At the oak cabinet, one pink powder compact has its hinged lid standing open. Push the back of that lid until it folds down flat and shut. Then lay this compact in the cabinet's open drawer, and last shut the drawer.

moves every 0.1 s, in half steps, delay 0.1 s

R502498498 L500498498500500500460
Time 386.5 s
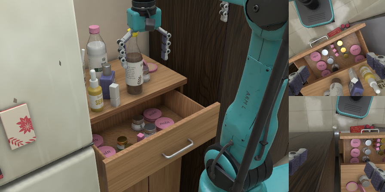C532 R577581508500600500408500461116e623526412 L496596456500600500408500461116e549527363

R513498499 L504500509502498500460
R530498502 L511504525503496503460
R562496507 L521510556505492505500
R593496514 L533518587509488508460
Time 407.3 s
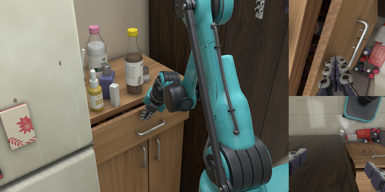C532 R608581513500600500408500461116e626526408 L493675499468584543586545476000e529544422

L480498526
L489498514
L492496509
hold
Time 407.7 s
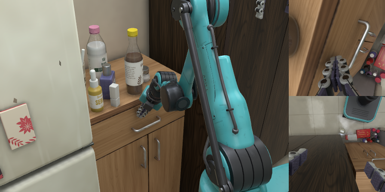C532 R608581512500600500408500461116e626526407 L491676502466583544585547477000e528545423

hold
L509494488
L526486465504500501540
L549468435504500501540
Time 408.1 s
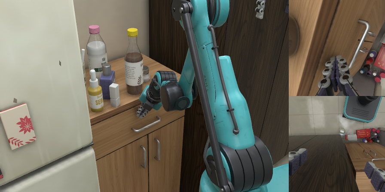C532 R608581513500600500408500461116e626526408 L491675502466583544585547476000e529545422

L564448411502500500540
L561438413500500500540
L550440429500500500540
L532458456500500500540
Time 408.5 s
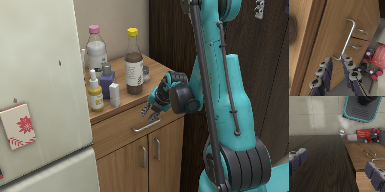C532 R608581513500600500408500461116e626526407 L499669491466582545585548477034e533538414

L515478479500500500540
L506490491500500500540
L501496496500500500532
hold
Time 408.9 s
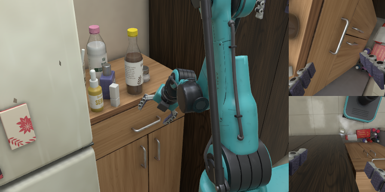C532 R608581513500600500408500461116e626526408 L503664486466582545585548477104e536534406

hold
hold
hold
hold
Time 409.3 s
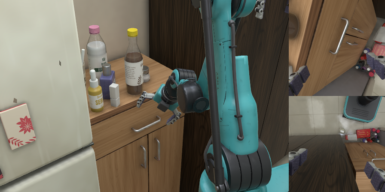C532 R608581513500600500408500461116e626526408 L503664486466582545585548477116e536534406

hold
hold
hold
hold
